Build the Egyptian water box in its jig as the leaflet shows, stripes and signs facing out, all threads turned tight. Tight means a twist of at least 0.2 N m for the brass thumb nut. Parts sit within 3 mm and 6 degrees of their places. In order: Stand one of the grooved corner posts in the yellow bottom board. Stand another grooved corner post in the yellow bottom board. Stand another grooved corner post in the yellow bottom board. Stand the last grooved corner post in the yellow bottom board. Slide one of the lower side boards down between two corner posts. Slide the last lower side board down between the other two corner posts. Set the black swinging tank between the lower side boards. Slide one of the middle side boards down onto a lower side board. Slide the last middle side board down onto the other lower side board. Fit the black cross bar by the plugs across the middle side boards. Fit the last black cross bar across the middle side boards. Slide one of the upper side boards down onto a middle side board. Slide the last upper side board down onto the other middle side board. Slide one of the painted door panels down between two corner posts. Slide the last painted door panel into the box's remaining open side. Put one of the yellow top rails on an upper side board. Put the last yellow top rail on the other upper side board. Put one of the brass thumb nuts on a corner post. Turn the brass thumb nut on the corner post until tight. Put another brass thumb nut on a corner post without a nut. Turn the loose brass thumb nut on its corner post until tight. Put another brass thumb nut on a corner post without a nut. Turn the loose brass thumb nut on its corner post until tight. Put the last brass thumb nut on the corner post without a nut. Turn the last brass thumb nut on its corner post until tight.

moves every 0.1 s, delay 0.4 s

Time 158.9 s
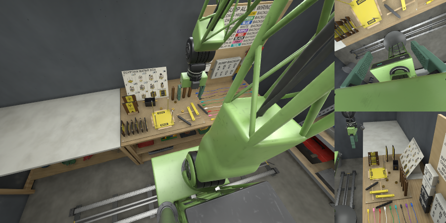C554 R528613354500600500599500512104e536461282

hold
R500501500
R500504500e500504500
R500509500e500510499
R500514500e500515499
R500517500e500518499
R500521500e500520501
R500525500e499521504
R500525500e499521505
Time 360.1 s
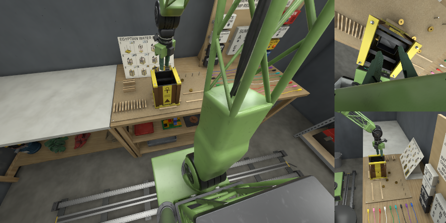C554 R496597399491600505552500585039e527464307

R521504514500471503500
R521505513500470503500
R521505513500470503500
R522511513499471503500
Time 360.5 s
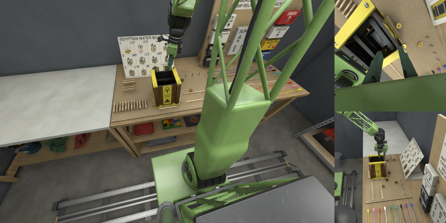C554 R505599405485599502512500599039e530466313

R522520513499471503500
R519532511499475503500
R514543508499481502500
R509550505499488501500
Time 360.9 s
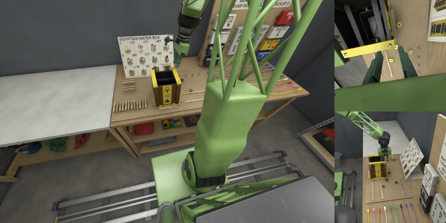C554 R514602410481598493468500595039e533469324

R504551502500494500500
R501550500
R500547500
R501538500
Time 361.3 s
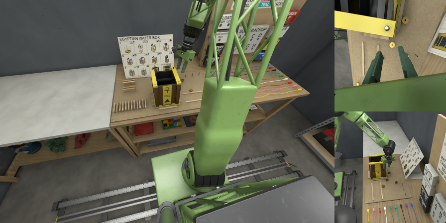C554 R520619414480597486441500581039e535475342

R500526500
R500513499
hold
R500500500
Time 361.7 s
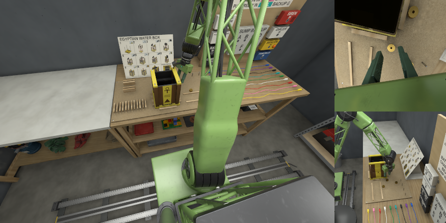C554 R521639414481597486440500580039e535483356

hold
hold
hold
R500504500
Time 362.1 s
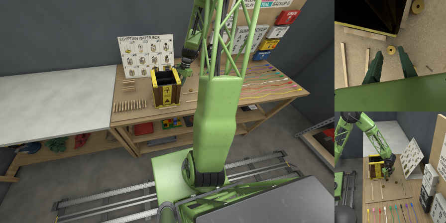C554 R521642414481597486440500580039e535484359

R499510501
R499517501
R500520500
R500517500
R500511500
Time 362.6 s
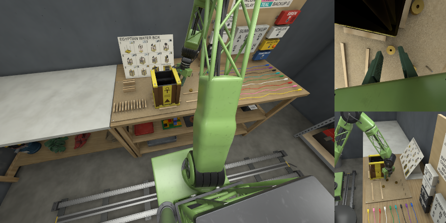C554 R521644414481597486440500580039e535485361

R500505499
R500502500
hold
R500500500500500500475
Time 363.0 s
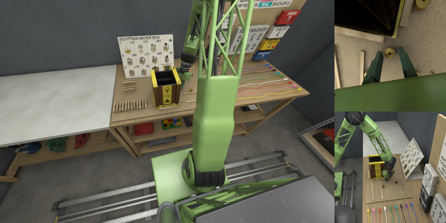C554 R520651414481597486440500580039e534489366

R500500500
hold
hold
hold
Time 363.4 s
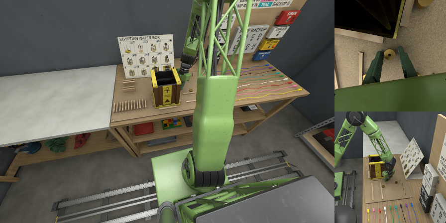C554 R520652414481597486440500580036e534489367

hold
hold
hold
R500493500
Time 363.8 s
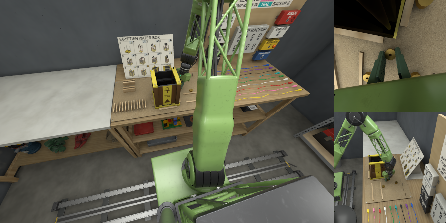C554 R520652414481597486440500580024e534489367

R500484500
R500472500
R500462500
R500455499
R500451500
R500451500
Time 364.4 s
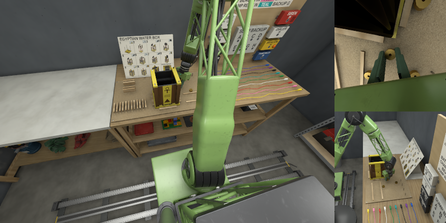C554 R520647414481597486440500580024e535486362

R499450500
R497451499499499500500
R495452497500497500500
R490453495500495501500
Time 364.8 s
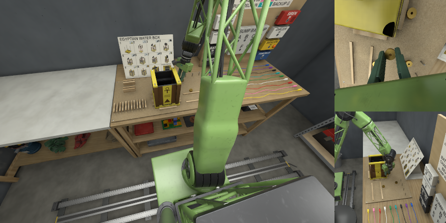C554 R521627414481597486440500580024e535477346

R483457492499492501500
R476471488499489500500
R472487486499488500500
R480502490499492501500
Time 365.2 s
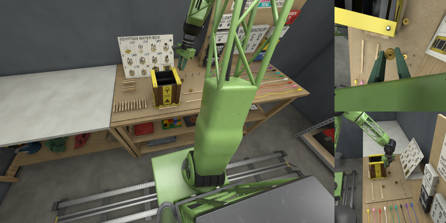C554 R519606413481597486438500578024e535471331

R492511497500496501500
R499509500
R500503500500500500500
hold
